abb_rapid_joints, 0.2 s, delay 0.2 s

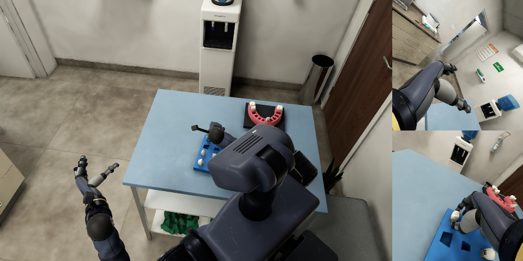R joints 16 29 -20 104 -9 -86 79, 567 -338 898, 27 0 -96, 55 -82 16, 14, tips 15 26 124, 15 66 125, 6 43 74, -10 41 66, -21 39 60. L joints 11 18 15 139 40 -66 87, 510 217 1228, 58 -81 -5, -81 -58 5, 96, tips 15 12 123, 21 -106 124, 4 -106 125, -13 -107 122, -28 -104 102. Torso joints 765. Base. Camera -101 321 1997, 50 -43 -75, -64 -77 1
T_ROB_R: MoveAbsJ [15.8,28.8,-19.9,103.9,-9.4,-85.7,79.3], vmax, fine, tool0;
T_ROB_R: g_MoveTo 14.3;
T_ROB_R: Set_thumb [15.0,25.7,124.1];
T_ROB_R: Set_index [15.3,66.4,125.3];
T_ROB_R: Set_middle [6.0,43.5,74.2];
T_ROB_R: Set_ring [-9.8,40.5,65.8];
T_ROB_R: Set_little [-21.4,38.9,59.6];
T_ROB_L: MoveAbsJ [11.5,18.2,14.5,139.4,39.6,-66.1,86.6], vmax, fine, tool0;
T_ROB_L: g_MoveTo 96.0;
T_ROB_L: Set_thumb [15.1,12.0,123.1];
T_ROB_L: Set_index [21.1,-105.6,124.2];
T_ROB_L: Set_middle [4.0,-106.2,125.3];
T_ROB_L: Set_ring [-12.6,-106.9,121.5];
T_ROB_L: Set_little [-28.1,-104.4,102.2];
Set_torso [765.0];
Set_base [0.0,0.0,0.0];

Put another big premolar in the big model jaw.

T_ROB_R: MoveAbsJ [16.4,28.9,-19.5,104.9,-9.0,-87.1,78.5], vmax, fine, tool0;
T_ROB_R: g_MoveTo 0.0;
T_ROB_R: Set_thumb [16.0,32.4,123.3];
T_ROB_R: Set_index [16.2,58.2,123.7];
T_ROB_R: Set_middle [5.8,43.5,73.3];
T_ROB_R: Set_ring [-9.8,40.4,65.6];
T_ROB_R: Set_little [-21.4,38.9,58.6];
Set_base [0.1,0.0,0.0];
